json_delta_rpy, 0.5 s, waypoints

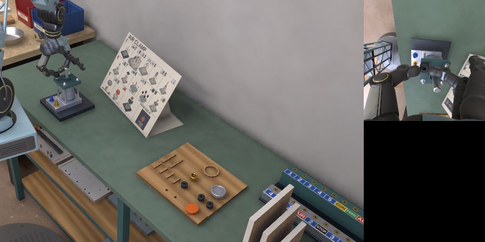R 392 338 166, -1 0 -100, 98 21 -1, 19, tips 0 -22 158, 30 111 167, 0 20 160, -30 112 167. Camera -98 -1224 1187, 48 63 -61, 84 -54 10

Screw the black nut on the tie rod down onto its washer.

{"arm": {"position": {"x": -0.7, "y": 0.3, "z": 0.0}, "rotation": {"roll": 0.0, "pitch": -0.4, "yaw": 53.6}, "grip": 0.14, "thumb": {"thumb_x": 0.0, "thumb_y": -1.4, "thumb_z": 0.0}, "index": {"index_x": 0.0, "index_y": 10.8, "index_z": -7.6}, "middle": {"middle_x": 0.0, "middle_y": 1.7, "middle_z": 0.0}, "ring": {"ring_x": 0.0, "ring_y": 9.9, "ring_z": -7.9}}}
